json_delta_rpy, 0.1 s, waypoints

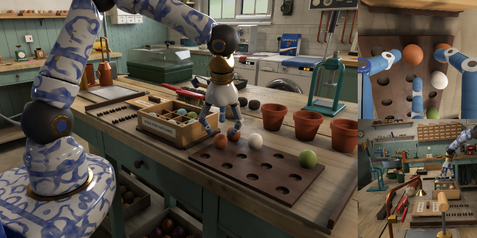R 363 -331 94, 25 5 -97, 68 -72 13, 57, tips 0 -36 147, 32 18 147, -32 18 147. Base. Camera -300 -538 386, 83 43 -36, 46 -89 -2

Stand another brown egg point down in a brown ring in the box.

{"arm": {"position": {"x": 0.0, "y": -0.2, "z": -4.1}, "rotation": {"roll": -0.1, "pitch": 0.0, "yaw": -0.1}, "grip": 0.39, "thumb": {"thumb_x": 0.0, "thumb_y": 1.5, "thumb_z": 0.0}, "index": {"index_x": -1.6, "index_y": -0.6, "index_z": 0.0}, "middle": {"middle_x": 1.6, "middle_y": -1.1, "middle_z": 0.0}}, "base": {"forward": 0.2, "left": 0.0, "turn_left": 0.0}}
